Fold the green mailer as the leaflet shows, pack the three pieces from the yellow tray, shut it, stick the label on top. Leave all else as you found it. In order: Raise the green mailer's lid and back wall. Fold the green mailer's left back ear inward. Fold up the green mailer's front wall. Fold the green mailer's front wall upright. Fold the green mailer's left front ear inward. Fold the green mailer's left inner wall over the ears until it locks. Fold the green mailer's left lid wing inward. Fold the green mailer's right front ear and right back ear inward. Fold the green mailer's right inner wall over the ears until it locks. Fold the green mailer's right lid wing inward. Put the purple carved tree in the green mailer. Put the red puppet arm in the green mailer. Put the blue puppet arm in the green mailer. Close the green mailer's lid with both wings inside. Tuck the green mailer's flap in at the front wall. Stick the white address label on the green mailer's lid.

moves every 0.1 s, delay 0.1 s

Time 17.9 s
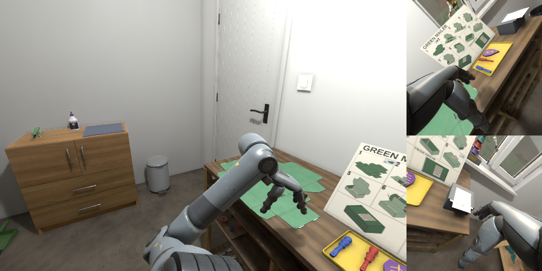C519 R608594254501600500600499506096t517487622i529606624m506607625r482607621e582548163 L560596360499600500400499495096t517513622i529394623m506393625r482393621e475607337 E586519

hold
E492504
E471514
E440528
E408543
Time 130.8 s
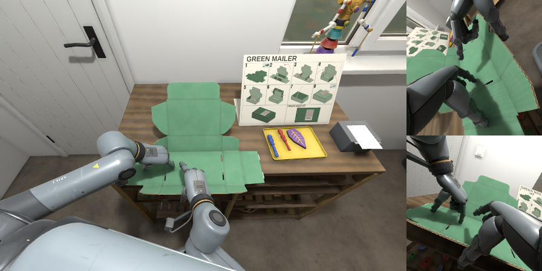C552 R483642316465585540505459591071t517487622i529606624m506544575r487540566e562623211 L459650333486597519404491474059t517506624i528404625m506456575r487460567e382586257 E515552

hold
hold
R501501502 Li500497500
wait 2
Li500496499
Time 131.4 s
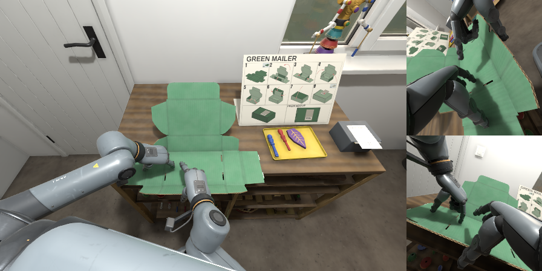C552 R483642316465585540505459591071t517487622i529606624m506544575r487540566e562623211 L459650333486597519404491474059t517506624i528403625m506456575r487460567e382586257 E515552

hold
R500500502
R501496508496500501500 Li500496499
R502493514492500502500 Li500495499
R502493517489500502500
R502496518486500503500e501502532
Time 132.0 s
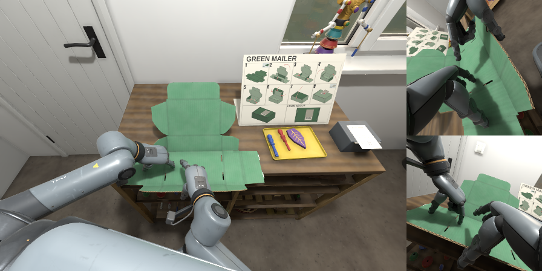C552 R483640319463587533505467594071t517487622i529606624m506544575r487540566e561624217 L459650333486597519404491474060t517506624i528403625m506456575r487460567e382586257 E515552

R502498517484500504500e507500538
R502500515484501503500e507498538
R502502513484502503500e506496535
R502504512483503503500e506495532
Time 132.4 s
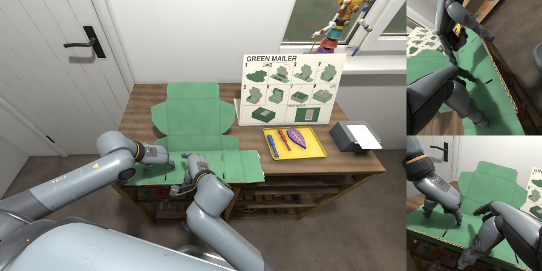C552 R484640324458590513507489599072t517486621i529606624m506544575r487540566e564623233 L459650333486597519404491474060t517506624i528402625m506456575r487460567e382586257 E515552

R503505511484504503500t500502501e505494529
R504506510484505503500e505493526
R505509506485507502500e505494522
R505511504486508502500t500503501e505495518 Li500498500
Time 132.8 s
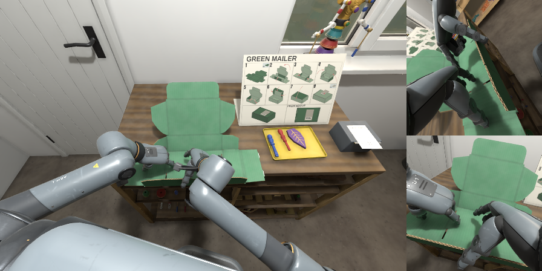C552 R485642327453588494513514598072t517486621i529606624m506544575r487540566e566620244 L459651333486597520404491474061t517506624i528401625m506456575r487460567e382586257 E515552

R505512502486507502500e505494517
R505514502485506501500e505492517 Li500499500
R503514501485504501500t499505502e505492518
R502514501487501501500e502494514
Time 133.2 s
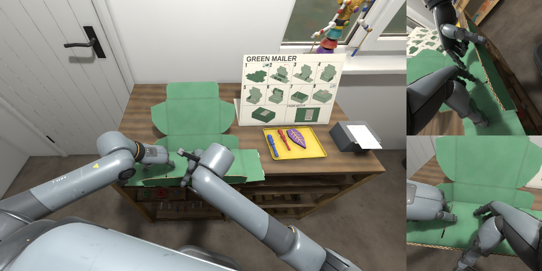C552 R486646327449584480522535591075t518483621i529606624m506544575r487540566e568617252 L458651333485597520404491473061t517506624i528401625m506456575r487460567e382586257 E515552

R502511501492500500500t498509503 Li500500499
Rt498510503
R502512500t498509503
Ri500499500
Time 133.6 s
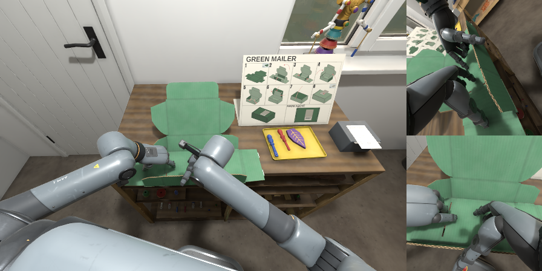C552 R486646327448582474521542588071t518487622i529606624m506544575r487540566e568617254 L459651334485597520404491473061t517506624i528400624m506456575r487460567e382587257 E515552

R502512500t497506502 L498506499i500501501
Rt497507502 L499497499
L501486498498499503500i500502501
L501472499e496493500
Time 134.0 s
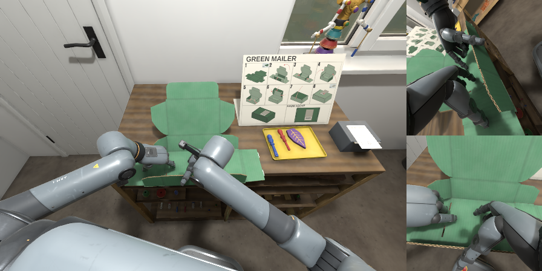C552 R486646327448582474522542588072t518486622i529605623m506544575r487540566e568617254 L458649332484597518404489473061t517506624i528401625m506456575r487460567e381585257 E515552

L499465498500499501500
Rt496507502 L498473499499498500500
L498486501
Ri500499500 L498494502499498499500
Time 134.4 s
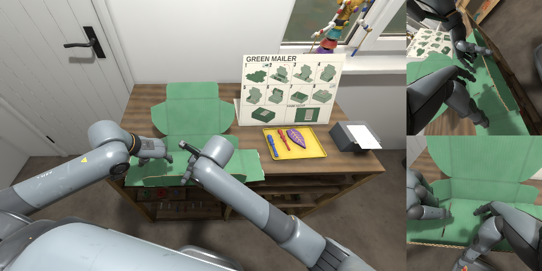C552 R486646327448582474522542588071t518487622i529606623m506544575r487540566e568617254 L458637332483597518405488471060t517506624i528402625m506456575r487460567e380582257 E515552

L498493504500497499500e506513492
Ri500497501 L498491507501497499500e527548481
Rt496506501i499496501 L497492506500498499500e552572474
Ri499494502 L497496500497498498500e570573475
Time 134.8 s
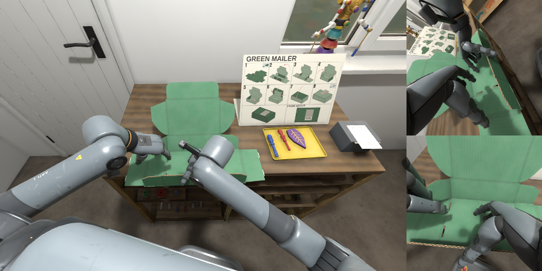C552 R486646327448582474522542588070t517488622i529605623m506544575r487540566e568616254 L457633333484597518406491467060t517506624i528402625m506456575r487460567e391599249 E515552

Ri499493502 L497499498495494496500e560550483
Rt497504501i499492502 L497501502493490493500
Rt497503501i499491503 L495502506493487491500
Rt498503501i499489503 L493502507493486490500e514507497
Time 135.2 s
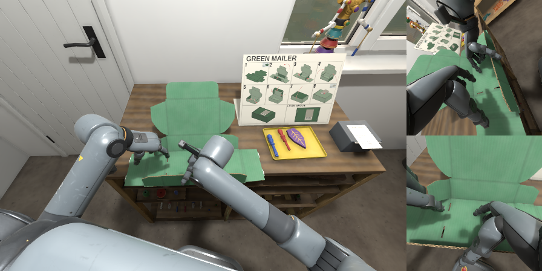C552 R486646327449582475522541589069t516488622i529604624m506544575r487540566e568616254 L456632333491599509410495458060t517506624i528402625m506456575r487460567e407613244 E515552

Rt498504501i499489503 L493502506493486490500
Ri499489502 L494502506493486491500
Rt499505501i499489502 L493503506494486491500
L492503506494486490500
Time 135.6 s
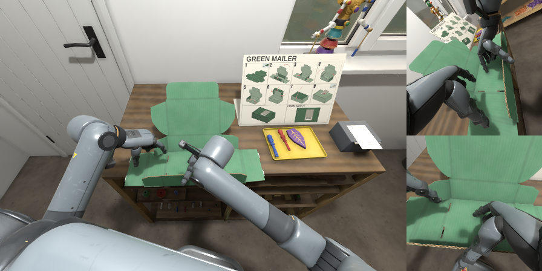C552 R486646327449582475522541588067t516488622i528600625m506544575r487540566e568616254 L453633334505600497421502439060t517506624i528402625m506456575r487460567e413616242 E515552

L492503505494486490500
Rt499503501i499492502 L492504504493486490500
Ri499491502 L491504504493486490500
Rt499502501 L491504504494487491500
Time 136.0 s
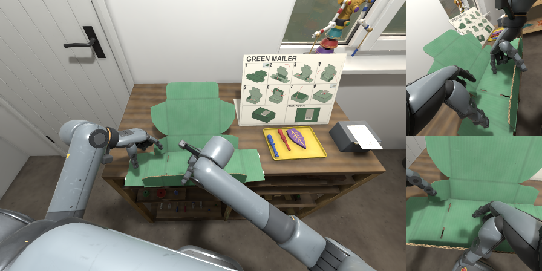C552 R486646327449582475522541589067t516488622i528599625m506544575r487540566e568616253 L450634336522597490436506423060t517506624i528402625m506456575r487460567e418617240 E515552

L491505504494487491500
L491505503493486490500
Rt499505501i499492501 L491506503493486490500
L491506503494486491500
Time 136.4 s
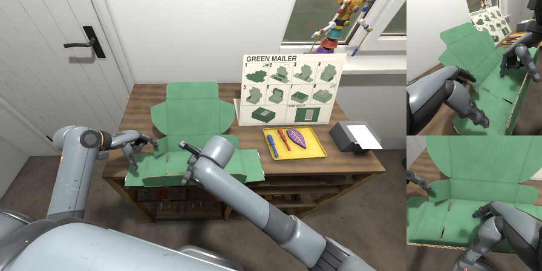C552 R486646327448582475522541589069t516486621i528598626m506544575r487540566e568616253 L447636337538591486455506411060t517506624i528402625m506456575r487460567e422619238 E515552

Rt499505501i499494501 L490506502494486491500e499498492
Rt500505501 L491506501494487490500e497497491
L490507501494487490500e498497491
L491508501493486490500e497496489
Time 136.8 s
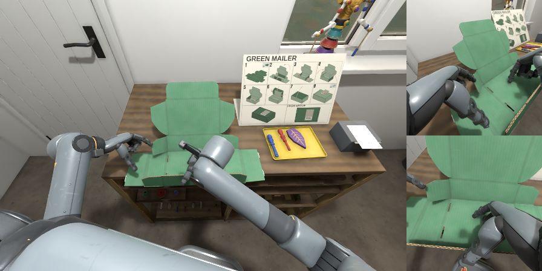C552 R486646327449582475522541589065t517489622i528597626m506544575r487540566e569616253 L443638338554583487475502403060t517506624i528402625m506456575r487460567e422618235 E515552

L491507500494487491500e498497490
L492506500495489492500e499497491
Rt499502500 L495504500496492495500e498497494
hold
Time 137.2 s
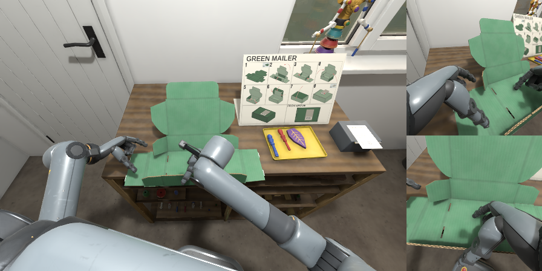C552 R486646327448582475522541589064t517490622i528597626m506544575r487540566e569616253 L440640338566575491492495400060t517506624i528402625m506456575r487460567e421616231 E515552

hold
hold
hold
L500501500
L501504491500501500500
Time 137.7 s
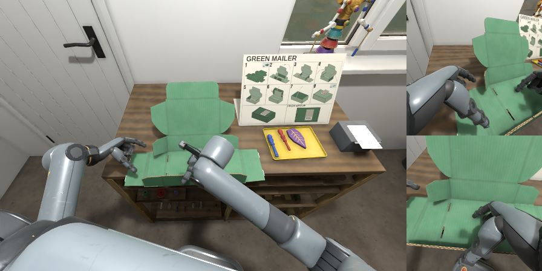C552 R486646327448582475522541589063t517491622i528597626m506544575r487540566e569617253 L440641338566574491494494400060t517506624i528402625m506456575r487460567e421616231 E515552

L503507481e496490479
L504510471500502500500e494483468
L507511466e501483465
L518509476500498500500e503485470
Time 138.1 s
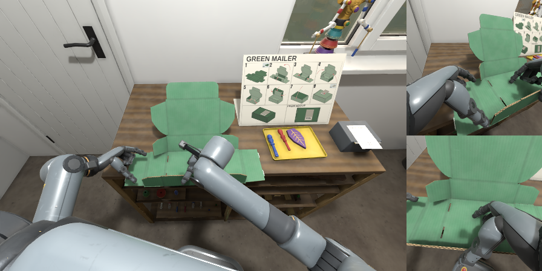C552 R486646327449582475522541589063t517491622i528597626m506544575r487540566e569617253 L442644326566575490492494400060t517506624i528402625m506456575r487460567e420611219 E515552

L527506493500495500500e498488481
L520503512500493500500e494496499
L508501526500491500500e499508513
L505500532500490500500
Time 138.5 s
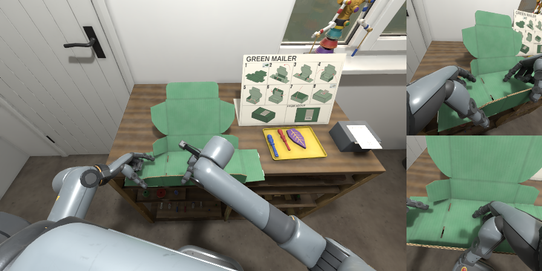C552 R486646327448582475522541589063t517491622i528597626m506544575r487540566e568617253 L450646329566575497502494400060t517506624i528402625m506456575r487460567e419609217 E515552

L511498529500491501500e506513518
L523497519500494506500t501498500e503507512
Rt500501500 L534497509500498510500t504494501e509507508
L538496504500499512500t506494501e509507507
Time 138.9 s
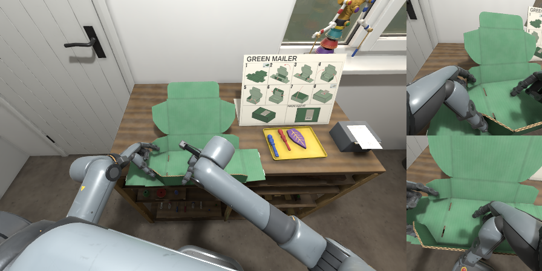C552 R486646327449582475522541589064t516490622i528598626m506544575r487540566e569617253 L458645337560580503511495401061t512506623i528402625m506456575r487460567e422613223 E515552

Ri499494501 L537496502500499512500t507496501e509507508
L530496500500499510500t508500500e511507507
L522497500500499507500e506505507
Rt501502501 L512499500t504502500e501502505
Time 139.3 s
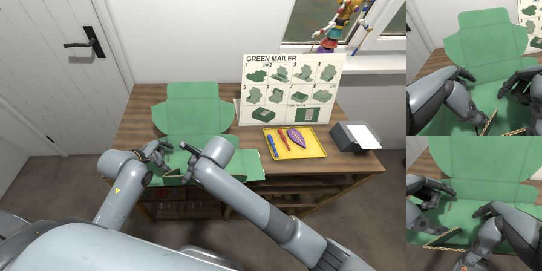C552 R486646327448582475521541589063t517490622i528597626m506544575r487540566e568617253 L470643337547588504512498401056t519502624i528402625m506456575r487460567e424616226 E515552

L503500501499500501500
Lt500503500
Rt501503501 L499501500
Rt501502500 Lt498503500
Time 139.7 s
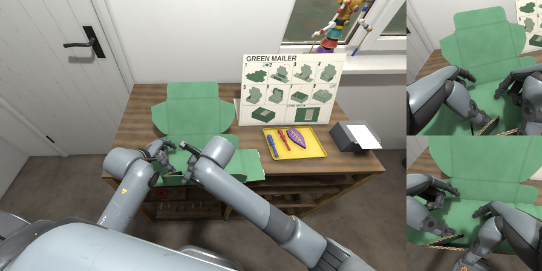C552 R486646327448582475521541589064t517490622i528597626m506544575r487540566e569617253 L471643337547588503512497401057t520503624i528402625m506456575r487460567e424616227 E515552

L494502500500500498500
L484502500500500495500t497504499
L472502500500500491500
L463502500501500488500t498501500
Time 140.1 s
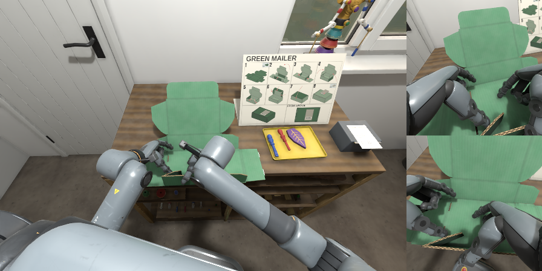C552 R486646327448582475521541589063t518491622i528597626m506544575r487540566e568616253 L464644336553585503512496401061t518507623i528402625m506456575r487460567e420613224 E515552

L461500497505498489500t499499500
L465498491511494493500
L470496486514492496500
L472496484515491497500
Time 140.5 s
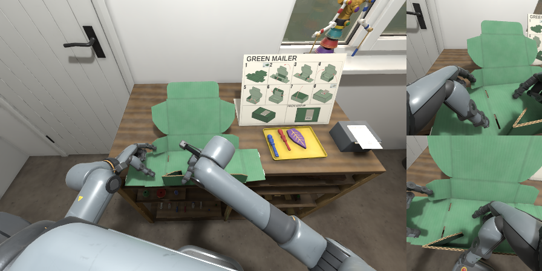C552 R486646327448582475521541589063t518491622i528597626m506544575r487540566e569616253 L449642334562576518519508402060t517506624i528402625m506456575r487460567e416604212 E515552

L473498483516490498500
L473500483516490499500
L476502481516490499500
L478505480516490500500
